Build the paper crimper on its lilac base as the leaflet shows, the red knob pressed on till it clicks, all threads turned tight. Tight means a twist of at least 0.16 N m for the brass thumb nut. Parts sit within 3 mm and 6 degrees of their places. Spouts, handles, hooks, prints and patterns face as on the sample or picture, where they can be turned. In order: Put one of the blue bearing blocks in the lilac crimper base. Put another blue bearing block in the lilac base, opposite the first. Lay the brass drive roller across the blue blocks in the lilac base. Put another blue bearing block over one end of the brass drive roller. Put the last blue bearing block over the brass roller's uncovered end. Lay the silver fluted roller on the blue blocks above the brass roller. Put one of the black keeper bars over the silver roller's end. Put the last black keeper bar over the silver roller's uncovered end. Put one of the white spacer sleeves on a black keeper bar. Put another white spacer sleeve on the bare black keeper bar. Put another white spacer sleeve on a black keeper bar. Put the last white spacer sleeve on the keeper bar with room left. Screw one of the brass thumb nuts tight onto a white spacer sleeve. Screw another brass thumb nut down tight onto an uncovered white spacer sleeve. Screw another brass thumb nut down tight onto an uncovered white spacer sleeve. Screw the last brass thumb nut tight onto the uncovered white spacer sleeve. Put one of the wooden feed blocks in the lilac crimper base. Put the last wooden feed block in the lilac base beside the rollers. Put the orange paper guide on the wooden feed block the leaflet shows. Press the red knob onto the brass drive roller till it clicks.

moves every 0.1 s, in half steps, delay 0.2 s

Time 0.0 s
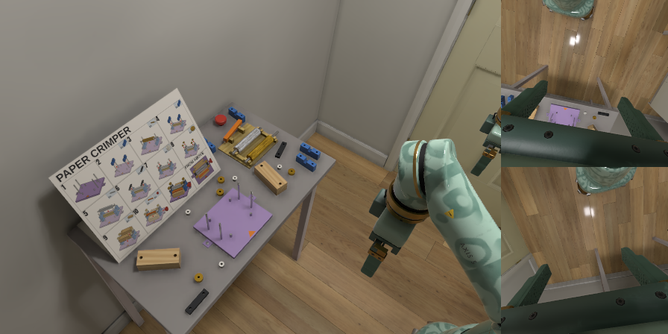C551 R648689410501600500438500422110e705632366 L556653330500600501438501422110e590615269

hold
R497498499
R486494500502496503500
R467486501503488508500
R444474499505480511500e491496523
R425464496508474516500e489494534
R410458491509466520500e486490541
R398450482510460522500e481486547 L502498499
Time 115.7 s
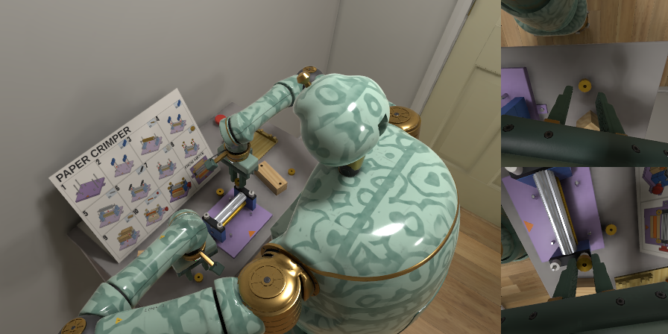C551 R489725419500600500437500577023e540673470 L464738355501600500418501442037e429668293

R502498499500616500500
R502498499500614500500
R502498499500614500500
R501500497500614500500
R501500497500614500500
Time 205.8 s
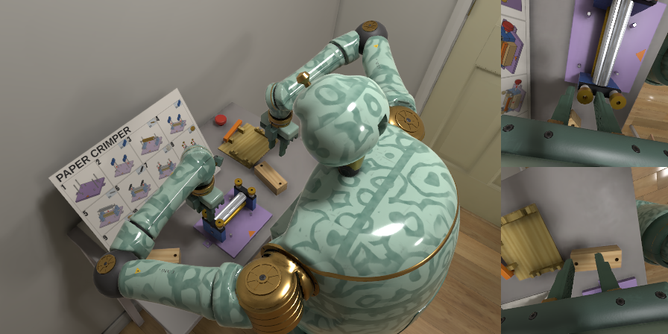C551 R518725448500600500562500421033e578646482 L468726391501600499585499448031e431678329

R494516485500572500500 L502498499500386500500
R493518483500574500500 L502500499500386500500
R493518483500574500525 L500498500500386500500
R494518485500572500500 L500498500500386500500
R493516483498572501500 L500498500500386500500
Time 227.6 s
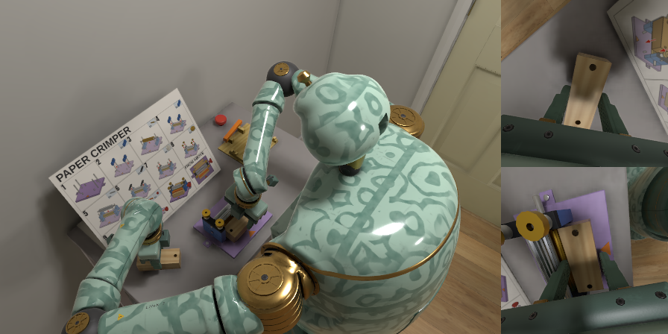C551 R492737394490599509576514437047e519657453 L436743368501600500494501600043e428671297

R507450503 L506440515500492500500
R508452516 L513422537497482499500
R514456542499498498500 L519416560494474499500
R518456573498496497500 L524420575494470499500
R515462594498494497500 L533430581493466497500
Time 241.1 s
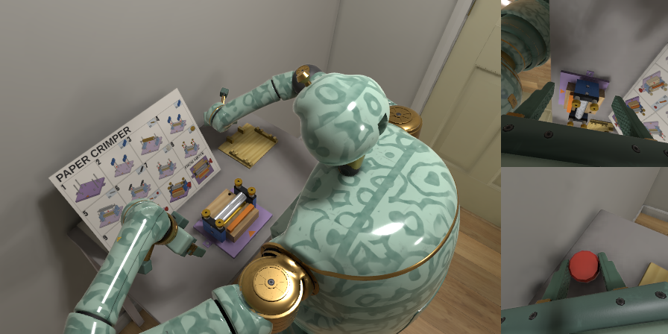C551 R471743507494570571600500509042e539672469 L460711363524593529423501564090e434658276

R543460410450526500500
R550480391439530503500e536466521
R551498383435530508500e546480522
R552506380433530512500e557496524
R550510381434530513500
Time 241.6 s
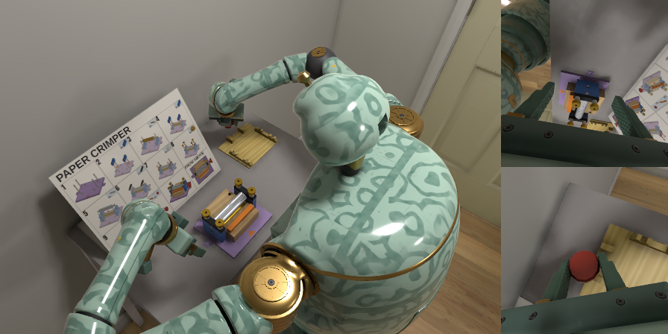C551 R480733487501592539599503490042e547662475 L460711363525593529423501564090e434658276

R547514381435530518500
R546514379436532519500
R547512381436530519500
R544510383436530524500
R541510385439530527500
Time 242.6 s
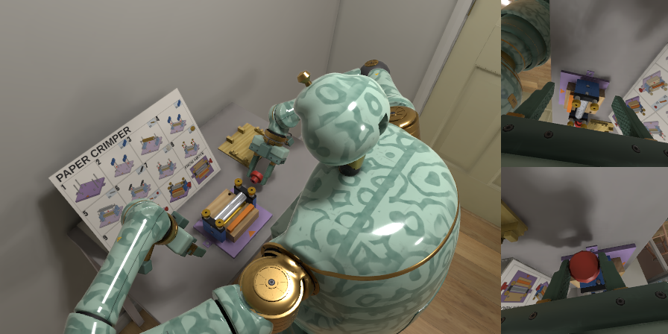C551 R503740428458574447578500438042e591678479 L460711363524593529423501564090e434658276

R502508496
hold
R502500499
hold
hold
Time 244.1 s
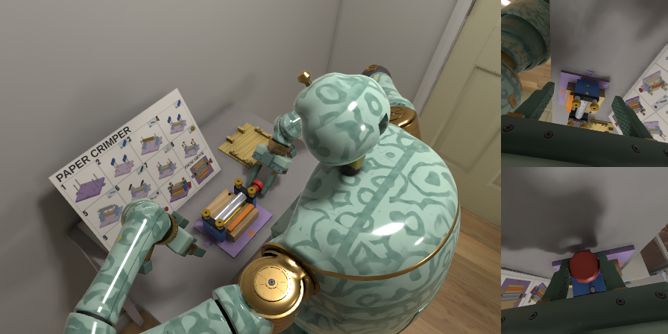C551 R501743425456571445577499437042e589680479 L460711363524593529423501564090e434658276

R492500488
hold
R499500498
hold
hold
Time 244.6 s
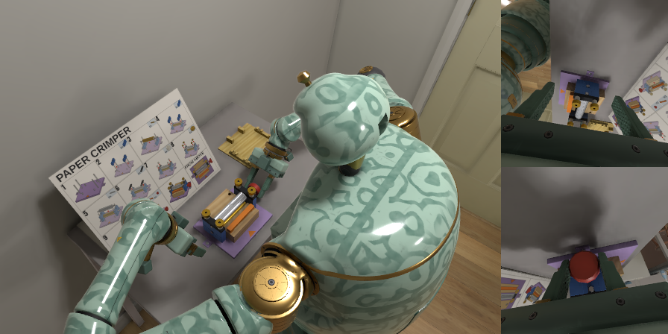C551 R499743422456571445577499437042e587681479 L460711363524593529423501564090e434658276

R497500495
R493500490
R489500488
R491500487
R486500483498500501500
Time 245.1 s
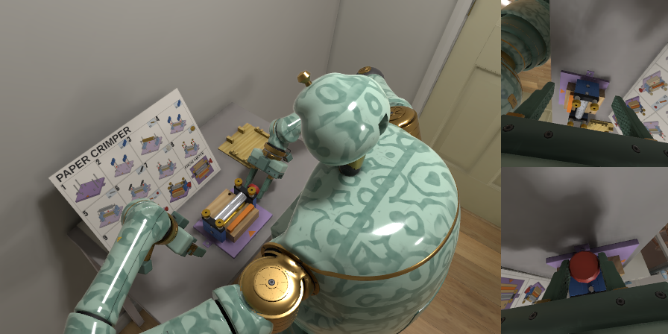C551 R499743421456572446577500437042e586681479 L460711363524593529423501564090e434658276

R484500480
hold
R487500480
hold
hold
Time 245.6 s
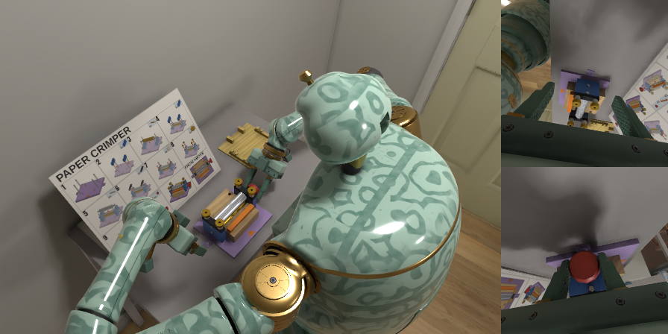C551 R498743421456572446577500437042e585682479 L460711364524593529423501564090e434658276

R491500487
R497500495
R503500501
R506500506
R506500506
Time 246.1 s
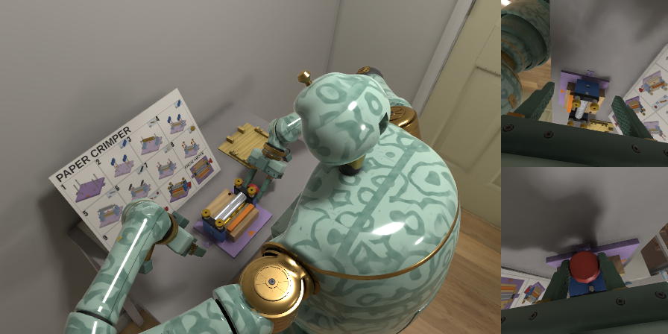C551 R498743421456572446578500437042e586681479 L460711363524593529423501563090e434658276

hold
hold
hold
R499500498
R498500497
R498500497
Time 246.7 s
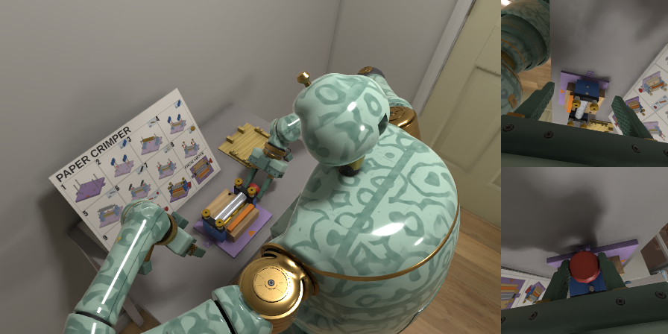C551 R499743422456571445577499437042e587681479 L460711363524593529423501564090e434658276

R498500497500500500511
hold
hold
hold
R503498501
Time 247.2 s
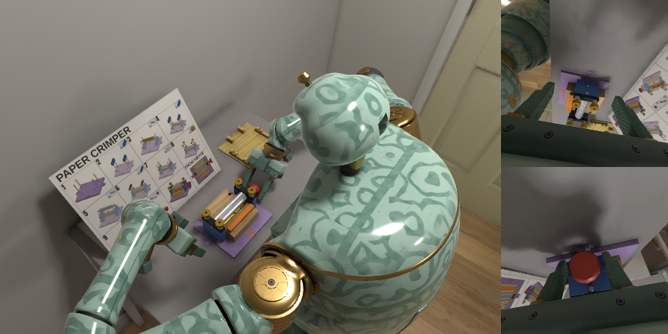C551 R499743421456571445577499437053e586682479 L460711363524593529423501564090e434658276

R506492506
R511484512
R520468523
R526456531
R527452525507500496500
R526454516514500488500
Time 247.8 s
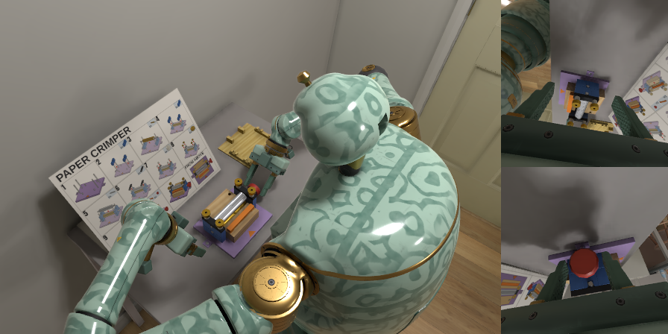C551 R502739425456571445577499437053e592677479 L460711363524593529423501564090e434658276

R529440514522500483500
R534428518526500478537
R538422520528500476500
R537426519528500476500
R528440513522500483500
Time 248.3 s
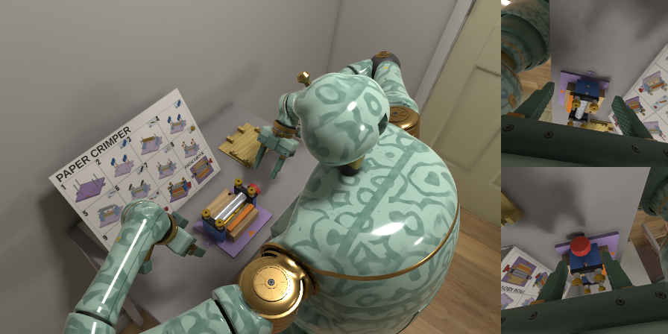C551 R510723430466584458577500436080e594665481 L460711363524593529423501564090e434658276

R520458508515500487500e488462503
R511478505
hold
hold
hold
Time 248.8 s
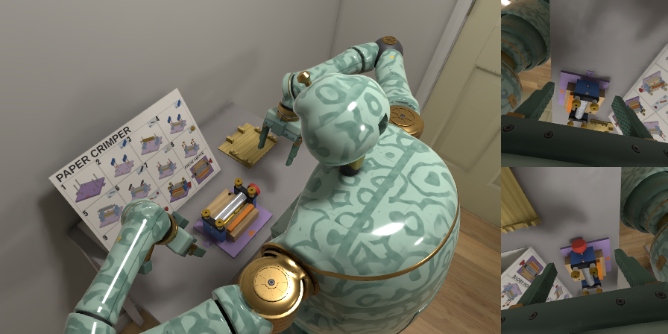C551 R515712433476593471577500436090e593658482 L460711363524593529423501564090e434658276

hold
hold
hold
hold
hold
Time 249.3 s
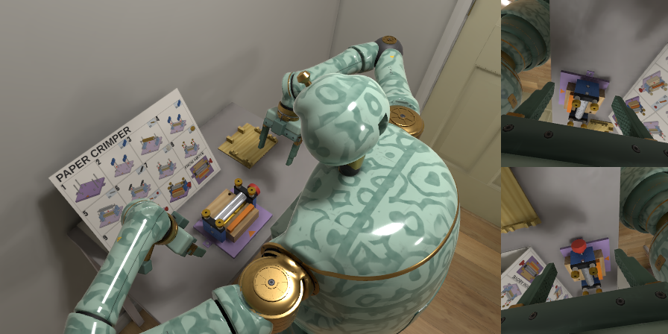C551 R515712433476593471577500436090e593658482 L460711363524593529423501564090e434658276

hold
hold
hold
hold
hold
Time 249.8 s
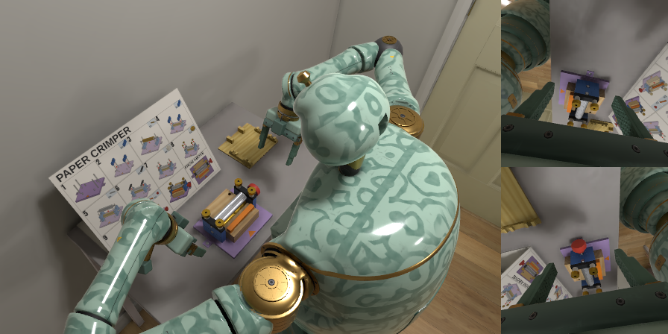C551 R515712433476593471577500436090e593658482 L460711363524593529423501564090e434658276

done
